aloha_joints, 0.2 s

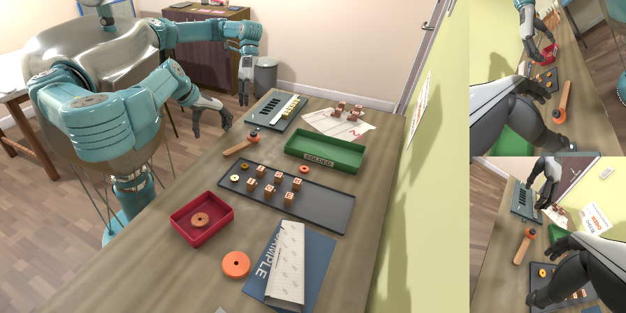R joints 114 39 -99 138 -119 65 -111, 399 -51 152, 0 0 -100, 76 64 0, 75, tips 15 1 125, 24 92 125, 7 92 125. L joints 84 60 -66 116 103 -68 -29, 452 180 153, 1 0 -100, -16 99 0, 75, tips 15 -2 124, 24 -92 126, 6 -91 125. Torso joints 218. Base. Camera 654 -723 623, -21 75 -63, 97 24 -3
[1.473, 1.047, -1.151, 2.020, 1.795, -1.194, -0.508, 0.78, 0.015, -0.002, 0.124, 0.024, -0.092, 0.126, 0.006, -0.091, 0.125, 1.989, 0.674, -1.730, 2.417, -2.083, 1.138, -1.943, 0.78, 0.015, 0.001, 0.125, 0.024, 0.092, 0.125, 0.007, 0.092, 0.125, 0.218, 0.000, 0.000, 0.000]

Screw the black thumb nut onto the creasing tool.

done
